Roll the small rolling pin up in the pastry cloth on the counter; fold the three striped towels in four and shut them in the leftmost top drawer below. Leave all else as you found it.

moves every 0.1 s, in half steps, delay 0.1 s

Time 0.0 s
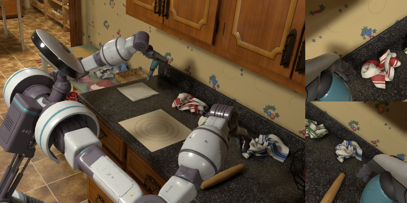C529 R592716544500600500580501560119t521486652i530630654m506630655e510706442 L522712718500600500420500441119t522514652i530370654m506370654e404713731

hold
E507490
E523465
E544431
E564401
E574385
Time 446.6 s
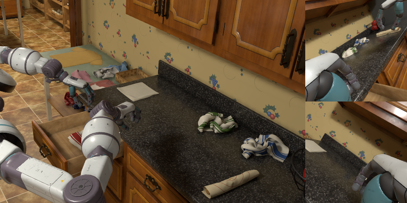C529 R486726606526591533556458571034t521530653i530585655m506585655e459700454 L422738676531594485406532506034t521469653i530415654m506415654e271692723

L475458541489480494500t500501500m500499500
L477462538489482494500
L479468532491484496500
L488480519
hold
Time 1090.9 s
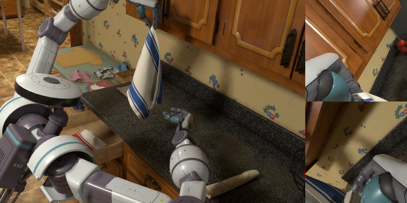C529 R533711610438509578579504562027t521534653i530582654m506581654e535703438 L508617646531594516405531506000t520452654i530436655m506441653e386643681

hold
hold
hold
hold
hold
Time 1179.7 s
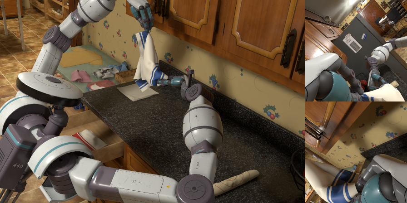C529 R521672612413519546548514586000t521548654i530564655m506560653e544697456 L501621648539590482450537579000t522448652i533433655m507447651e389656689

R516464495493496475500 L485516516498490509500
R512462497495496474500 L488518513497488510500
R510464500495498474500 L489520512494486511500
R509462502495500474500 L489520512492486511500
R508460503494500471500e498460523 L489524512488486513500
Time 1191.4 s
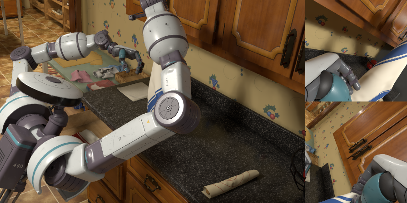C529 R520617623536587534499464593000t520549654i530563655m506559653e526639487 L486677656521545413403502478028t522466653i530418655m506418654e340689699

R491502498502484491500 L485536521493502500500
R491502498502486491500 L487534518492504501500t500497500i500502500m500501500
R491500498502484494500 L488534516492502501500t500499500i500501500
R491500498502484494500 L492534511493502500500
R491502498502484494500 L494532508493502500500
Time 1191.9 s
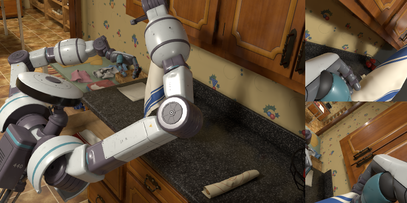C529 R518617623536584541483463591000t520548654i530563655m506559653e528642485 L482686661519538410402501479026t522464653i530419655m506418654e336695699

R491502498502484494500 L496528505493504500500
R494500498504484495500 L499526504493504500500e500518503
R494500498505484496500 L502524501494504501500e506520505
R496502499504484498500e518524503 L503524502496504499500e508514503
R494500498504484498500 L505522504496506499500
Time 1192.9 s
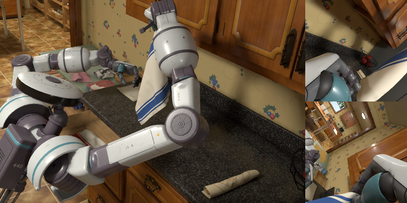C529 R514617622529579555458459581000t520548654i530563655m506559653e535651485 L483697662512531406401500487026t522465653i530419655m506419654e338701700

R496502499504486498500 L508520503497504500500e515516506
R496500499503486500500 L508518503496504499500e515520506
R496502499503486500500e507510508 L509518504496504499500e518522506
R496500499504486498500e512518511 L509516504498504499500e518520506
R496500499504486498500 L510518503497504500500e521518505
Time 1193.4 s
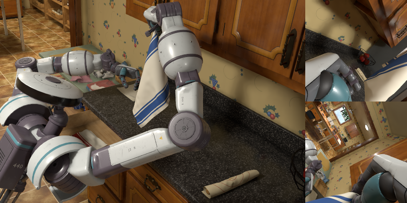C529 R512617623522576561446458573000t520548654i530563655m506559653e537655487 L485703664508527404400500492026t522465653i530419655m506419654e342705702

R497502500501488498500 L512516501497504500500e516518505
R497502500501488498500 L512516501497504500500e516516505
R497502500503488500500 L509514502498504499500e519516504
R496500499503488500500 L509512502498504499500e515516504
R497498498504490498500 L509512502498504499500
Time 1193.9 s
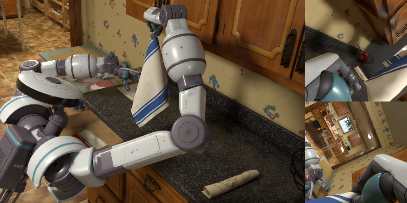C529 R511617623516574565438457565000t520548654i530563655m506559653e540660489 L487706664504526403400500495026t522465653i530419655m506419654e347710703

R498502499501492498500 L509514502497504500500
R498500499501492498500 L509510502
hold
hold
hold
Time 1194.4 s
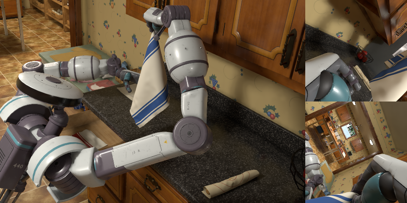C529 R511617622513573567433456561000t520548654i530563655m506559653e541662491 L489709664502524403400500498026t522465653i530419655m506419654e350712704

hold
hold
hold
R502500501
hold
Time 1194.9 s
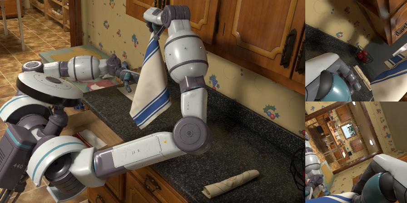C529 R510617622513573567433457561000t520548654i530563655m506559653e541662491 L489709664502524403400500497026t522465653i530419655m506419654e350712704

hold
hold
hold
hold
hold
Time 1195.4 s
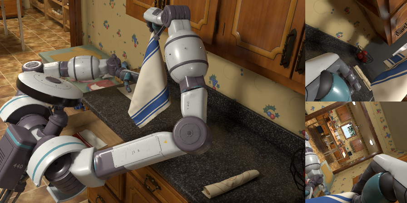C529 R511617622513573567433457561000t520548654i530563655m506559653e541662491 L489709664502524403400500497026t522465653i530419655m506419654e350711704

hold
hold
hold
hold
hold
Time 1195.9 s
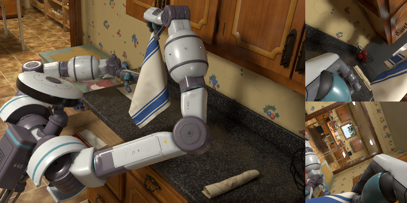C529 R511617622513573567433457561000t520548654i530563655m506559653e541662491 L489709664502524403400500497026t522465653i530419655m506419654e350711704

hold
hold
hold
hold
hold
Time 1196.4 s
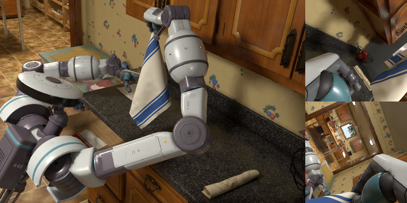C529 R511617622513573567433457561000t520548654i530563655m506559653e541662491 L489709664502524403400500497026t522465653i530419655m506419654e350711704

hold
hold
hold
hold
hold
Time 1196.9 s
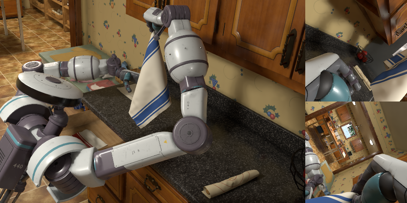C529 R511617622513573567433457561000t520548654i530563655m506559653e541662491 L489709664502524403400500497026t522465653i530419655m506419654e350711704

hold
hold
hold
hold
hold
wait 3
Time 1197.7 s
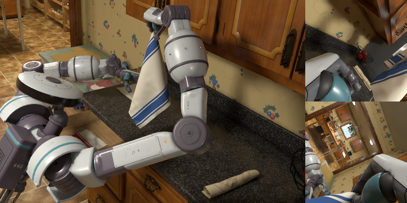C529 R511617622513573567433457561000t520548654i530563655m506559653e541662491 L489709664502524403400500497026t522465653i530419655m506419654e350711704

hold
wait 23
R502500501504500498500
R502500501505502496500
R503502502506504495500
R503500502506504495500
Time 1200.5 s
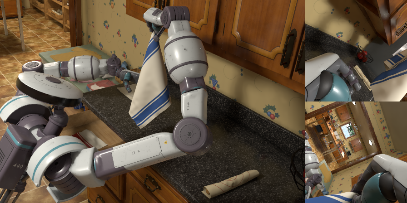C529 R511617623515571569433456560000t520548654i530563655m506559653e541663490 L489709664502524403400500497026t522465653i530419655m506419654e350712704

R506500502506504495500
R504500501506504495500
R503500502508504493500
R505500504509504492500
R505500504509506492500
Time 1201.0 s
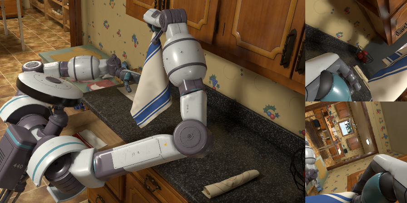C529 R512617624521566572433456560000t520548654i530563655m506560653e541663488 L489709664502524403400500497026t522465653i530419655m506419654e350712704

R504502505509506492500
R505500504509506492500
R505500504510506493500
R505500504510506493500
R505502504509506492500
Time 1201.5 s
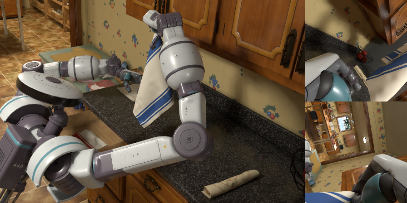C529 R514617625530558576433456560000t520548654i530563655m506560653e541664484 L489709664502524403400500497026t522465653i530419655m506419654e350711704

R505502506509506492500
R508502506510506490500
R506502505512506491500e502506491
R506500505512506491500e502506491 Le503508500
R506500505509506492500e502506491
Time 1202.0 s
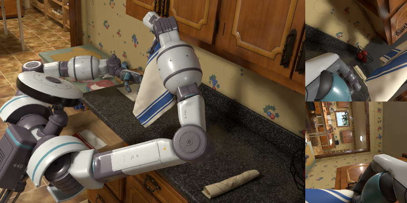C529 R516617626538549578433456560000t520548654i530563655m506560653e541664481 L489709664502524403400500497026t522465653i530419655m506419654e350711704

R505500506509506492500
R505502506510508490500 L500500500
R505502504512506491500
R505502504510506493500
R508500503509506492500
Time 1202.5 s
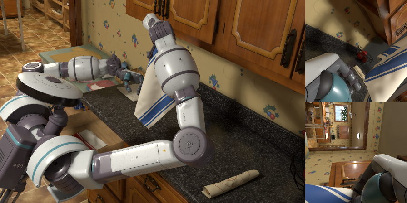C529 R518617628546539580433456560000t520548654i530563655m506559653e541665479 L489709664502524403400500497026t522465653i530419655m506419654e350713704

R505502506509506492500
R505502506509506492500
R504500505509506492500
R505500504508506493500
R505502504508504493500
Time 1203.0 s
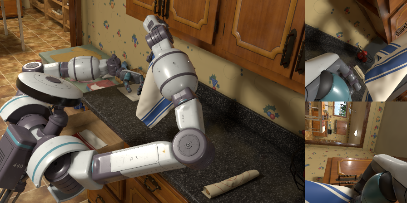C529 R519616629553529580433456560000t520548654i530563655m506559653e540665477 L489709664502524403400500497026t522465653i530419655m506419654e350713704

R505502504508504493500
R505502504508504493500
R502500504506504495500
R503500502506504495500
R503500502506504495500
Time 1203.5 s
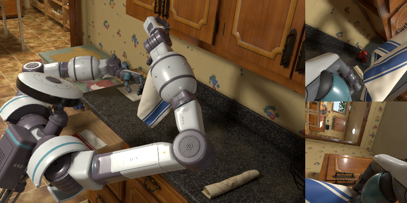C529 R521616630557521579433456560000t520548654i530563655m506559653e541666476 L489709664502524403400500497026t522465653i530419655m506419654e350713704

hold
hold
hold
R500500500
hold
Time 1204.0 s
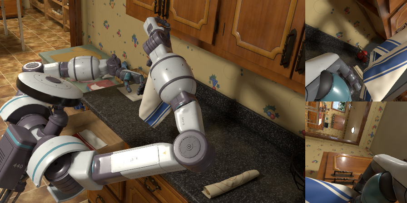C529 R521616630559518579433456560000t520548654i530563655m506559653e541667476 L489709664502524403400500497026t522465653i530419655m506419654e350713704

hold
hold
hold
hold
hold
hold
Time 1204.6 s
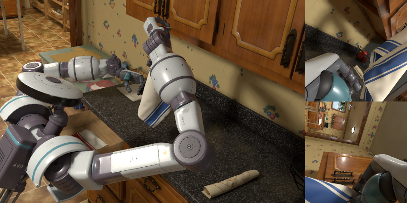C529 R521616630559518579433456560000t520548654i530563655m506559653e541667476 L489709664502524403400500497026t522465653i530419655m506419654e350713704

hold
hold
hold
hold
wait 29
R498500499501498498500
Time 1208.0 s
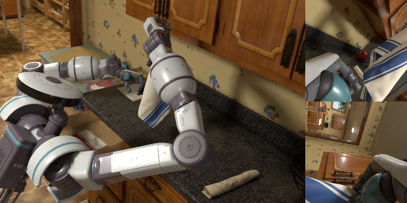C529 R521616630559518579433456560000t520548654i530563655m506559653e541667476 L489709664502524403400500497026t522465653i530419655m506419654e350713704

R498500499504496498500
R498502496505496496500
R498502496506496495500e507518498
R498500496506494495500
R497500498506494495500
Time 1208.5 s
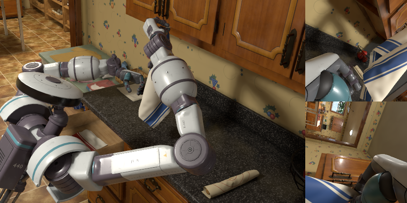C529 R520616630557514581430456556000t520548654i530563655m506559653e542669475 L489709664502524403400500497026t522465653i530419655m506419654e350713704

R497502498508494493500
R495502496508494493500
R498502496508494493500
R498502496509492494500
R498502496509492494500
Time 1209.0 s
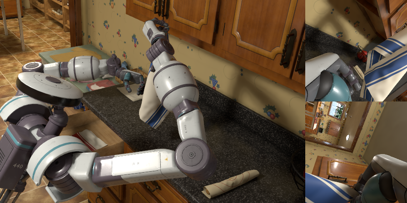C529 R519616629553505585425457549000t520548654i530563655m506559653e543673474 L489709664502524403400500497026t522465653i530419655m506419654e350713704

R496500495508492493500
R496500495508492493500
R495502496510492493500
R497504498510492493500
R498502496509492492500
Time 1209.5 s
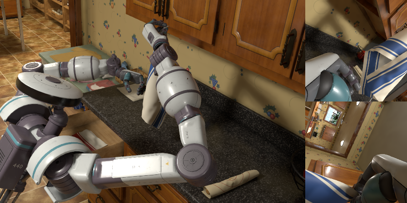C529 R518616628546495589419457540000t520548654i530563655m506559653e544677472 L489709664502524403400500497026t522465653i530419655m506419654e350713704

R496500495509492494500
R495500494509492494500
R497504498509490494500
R498500496511490496500
R497502498511490496500
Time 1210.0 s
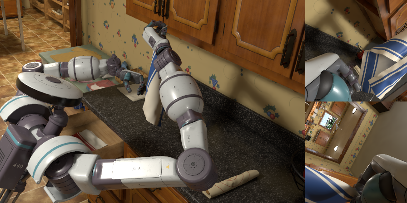C529 R517616627539486591414459531000t520548654i530563655m506559653e544680470 L489709664502524403400500497026t522465653i530419655m506419654e350713704

R497502498511490496500
R497502498510490497500
R496502495510490497500
R496500495510490497500e498498493
R498500496510490497500
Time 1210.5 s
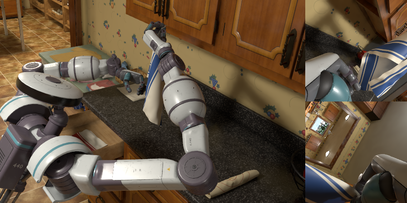C529 R516616626531478592411459520000t520548654i530563655m506559653e545683469 L489709664502524403400500497026t522465653i530419655m506419654e350713704

R498500499510490497500
R498502499510492497500
R498502499508492496500
R498500499508492496500
R497498498507492498500
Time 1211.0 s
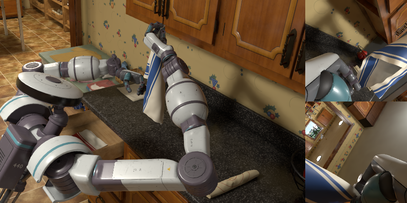C529 R515616625522469592408461509000t520548654i530563655m506559653e545683469 L489709664502524403400500497026t522465653i530419655m506419654e350713704

R497502498508492499500
R497502498507492498500
R500502500507494498500
R498500499506494499500
R498500499506494499500
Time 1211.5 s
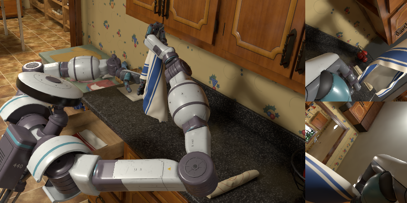C529 R514616625516462591407462501000t520548654i530563655m506559653e545684469 L489709664502524403400500497026t522465653i530419655m506419654e350712704

hold
hold
hold
hold
hold
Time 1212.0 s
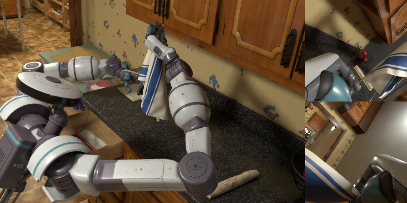C529 R514616624514461591407462498000t520548654i530563655m506559653e546685470 L489709664502524403400500497026t522465653i530419655m506419654e350712704

hold
hold
hold
hold
hold
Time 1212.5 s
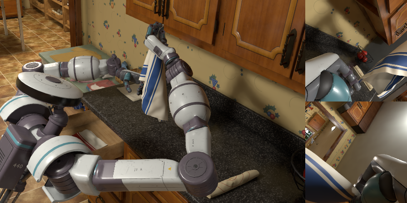C529 R514616624514461591407462498000t520548654i530563655m506559653e546685470 L489709664502524403400500497026t522465653i530419655m506419654e350712704

hold
hold
hold
hold
hold
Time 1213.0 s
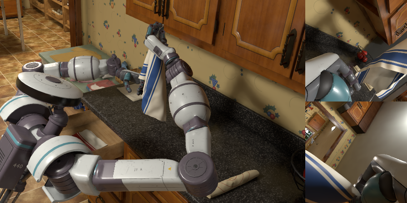C529 R514616624514461591407462498000t520548654i530563655m506559653e546685470 L489709664502524403400500497026t522465653i530419655m506419654e350712704

hold
hold
hold
hold
hold
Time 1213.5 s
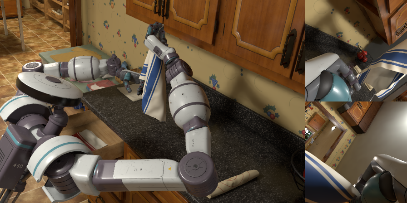C529 R514616624514461591407462498000t520548654i530563655m506559653e546685470 L489709664502524403400500497026t522465653i530419655m506419654e350712704

hold
hold
hold
hold
hold
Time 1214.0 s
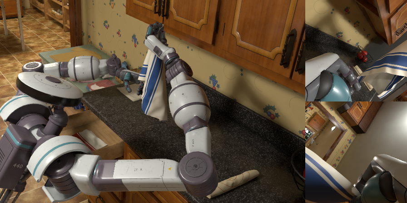C529 R514616624514461591407462498000t520548654i530563655m506559653e546685470 L489709664502524403400500497026t522465653i530419655m506419654e350712704

hold
hold
hold
hold
hold
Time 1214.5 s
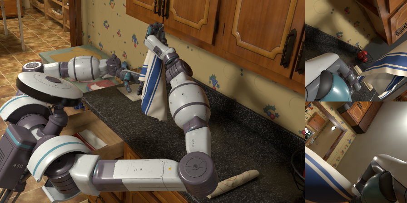C529 R514616624514461591407462498000t520548654i530563655m506559653e546685470 L489709664502524403400500497026t522465653i530419655m506419654e350712704

hold
hold
hold
hold
hold
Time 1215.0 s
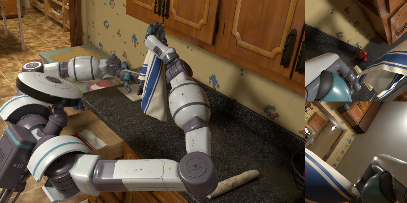C529 R514616624514461591407462498000t520548654i530563655m506559653e546685470 L489709664502524403400500497026t522465653i530419655m506419654e350712704

hold
hold
hold
hold
hold
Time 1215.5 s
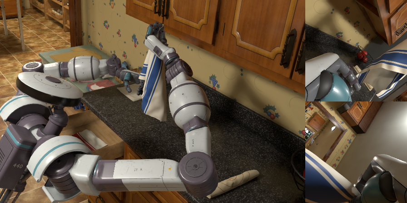C529 R514616624514461591407462498000t520548654i530563655m506559653e546685470 L489709664502524403400500497026t522465653i530419655m506419654e350712704

hold
hold
hold
hold
hold
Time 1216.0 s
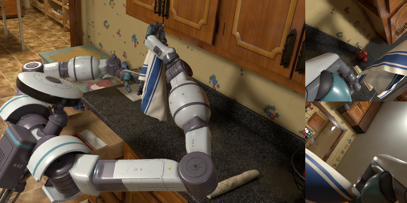C529 R514616624514461591407462498000t520548654i530563655m506559653e546685470 L489709664502524403400500497026t522465653i530419655m506419654e350712704

hold
hold
hold
hold
hold
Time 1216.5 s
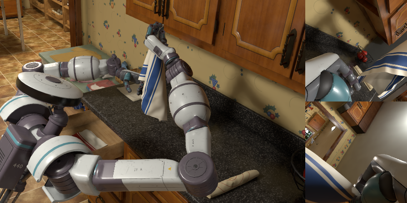C529 R514616624514461591407462498000t520548654i530563655m506559653e546685470 L489709664502524403400500497026t522465653i530419655m506419654e350712704

hold
hold
hold
hold
hold
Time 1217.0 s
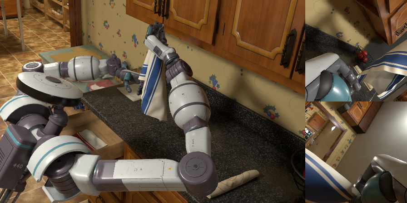C529 R514616624514461591407462498000t520548654i530563655m506559653e546685470 L489709664502524403400500497026t522465653i530419655m506419654e350712704

hold
hold
hold
hold
hold
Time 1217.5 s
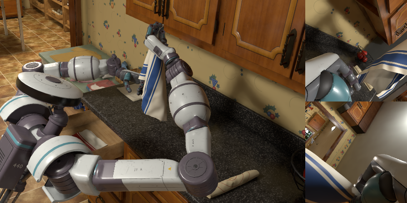C529 R514616624514461591407462498000t520548654i530563655m506559653e546685470 L489709664502524403400500497026t522465653i530419655m506419654e350712704

hold
hold
hold
hold
hold
hold
